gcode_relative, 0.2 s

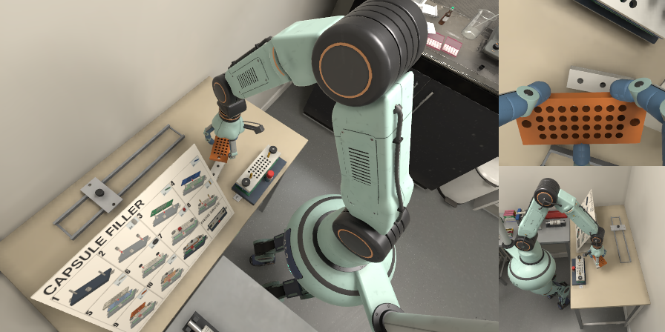R 240 -350 113, 1 0 -100, 77 64 1, 68, tips 0 -40 146, 35 17 146, -40 23 147. Base. Camera 335 93 812, -19 -45 -87, -98 17 13

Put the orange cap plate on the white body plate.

G91 G1 X-41.0 Y25.3 Z5.9 A0.2 B-0.2 C-11.4 S52.4
M100 (index) -0.9 1.2 -0.2
